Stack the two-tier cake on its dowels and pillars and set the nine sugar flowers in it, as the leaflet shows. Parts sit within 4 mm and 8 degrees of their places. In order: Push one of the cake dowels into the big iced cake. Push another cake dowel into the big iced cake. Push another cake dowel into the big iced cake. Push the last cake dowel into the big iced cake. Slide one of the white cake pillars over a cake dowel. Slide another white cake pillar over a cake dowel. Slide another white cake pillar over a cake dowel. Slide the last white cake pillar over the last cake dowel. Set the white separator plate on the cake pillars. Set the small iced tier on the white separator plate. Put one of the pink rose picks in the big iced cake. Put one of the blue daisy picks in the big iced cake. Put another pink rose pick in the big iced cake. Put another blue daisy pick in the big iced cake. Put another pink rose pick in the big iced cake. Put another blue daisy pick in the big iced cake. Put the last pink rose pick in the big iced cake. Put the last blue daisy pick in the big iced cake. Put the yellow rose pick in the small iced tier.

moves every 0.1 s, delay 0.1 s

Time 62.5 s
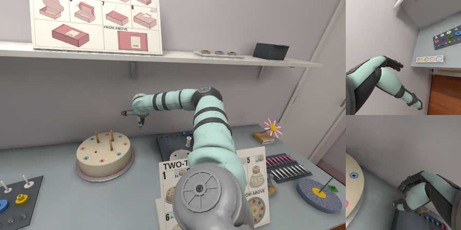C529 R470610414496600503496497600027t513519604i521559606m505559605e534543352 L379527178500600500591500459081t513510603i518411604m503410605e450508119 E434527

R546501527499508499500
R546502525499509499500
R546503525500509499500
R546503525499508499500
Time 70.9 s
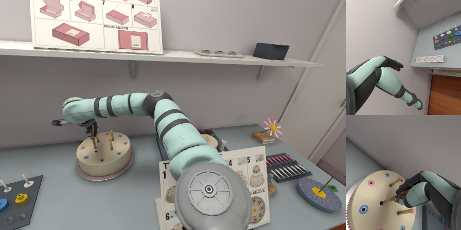C529 R420607380500600500489500599002t514530604i520544605m505544605e496549349 L380527178500600500591500459081t513510603i518411604m503410605e451508119 E434527

R501507499
R501505499
R501504499
R501503500
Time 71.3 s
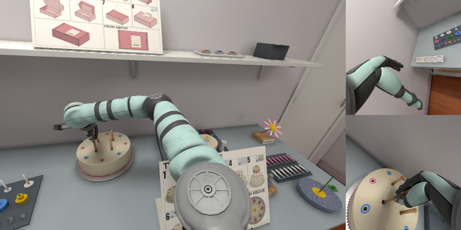C529 R420611380500600501489499599001t514530604i520544605m505544605e496550349 L380527178500600500591500459081t513510603i518411604m503410605e451508119 E434527

R501503500
R501503499t499507498i499497499m500497499
hold
hold
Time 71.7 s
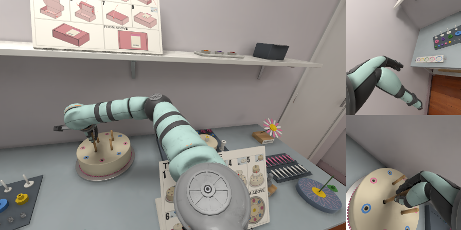C529 R420612380500600501489499599001t514530604i520544605m505544605e496551350 L380527178500600500591500459081t513510603i518411604m503410605e451508120 E434527

hold
R501495500
R501489500
R501485500
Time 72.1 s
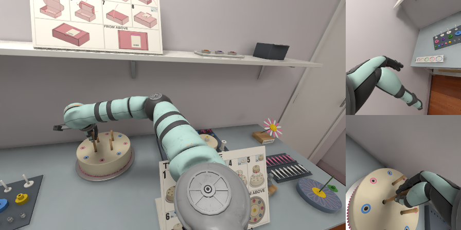C529 R420610380500600501489499599001t514531604i520545605m505544605e496550349 L380527178500600500591500459081t513510603i518411604m503410605e451508119 E434527

R501485499
R501490499
hold
R501498500
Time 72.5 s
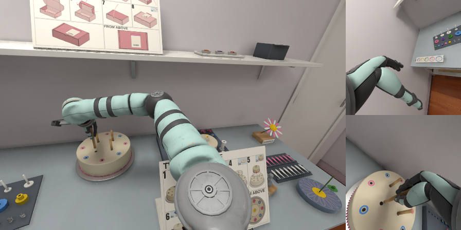C529 R420606380500600501489499599001t514531604i520545605m505544605e496549349 L380527178500600500591500459081t513510603i518411604m503410605e451508119 E434527

hold
R501500500
R501505499501500500500
R501509498
R501509498501500499500
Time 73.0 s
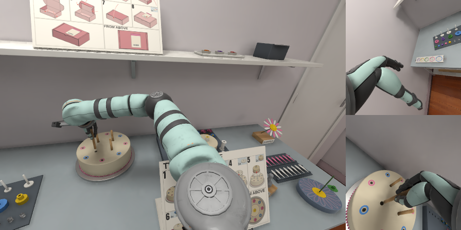C529 R420608380500600501489499599001t514531604i520545605m505544605e496549349 L380527178500600500591500459081t513510603i518411604m503410605e451508119 E434527

R501507499
R500505500
R501503500
R502503500t498506498i499496499
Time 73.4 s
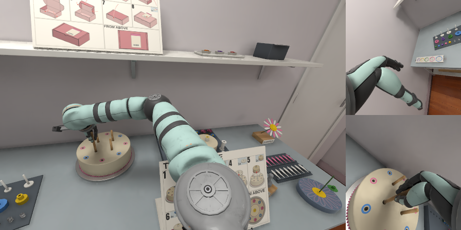C529 R419612380501600502489498599001t514531604i520545605m505544605e495551349 L380527178500600500591500459081t513510603i518411604m503410605e451508119 E434527

R501503500
R501502499
hold
hold
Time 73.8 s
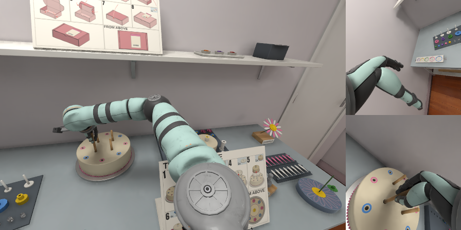C529 R419613380501600502489498599001t513530604i520544606m505544605e495552349 L380527178500600500591500459081t513510603i518411604m503410605e450508120 E434527

hold
R501499500
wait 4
Rt500506498m501498499
hold
hold
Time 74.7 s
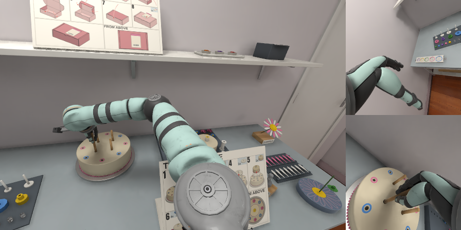C529 R419613380501600502489498599001t512530604i520544606m505544605e495552349 L380527178500600500591500459081t513510603i518411604m503410605e451508119 E434527

Rt500504499i499497499
Rt500501500i500499500m500499500
Rt500499500i500501500m500501500
Rt500499500i500501500m500502500
Rt500498500i499502500m500503500
Rt500498500i500503500m500503500
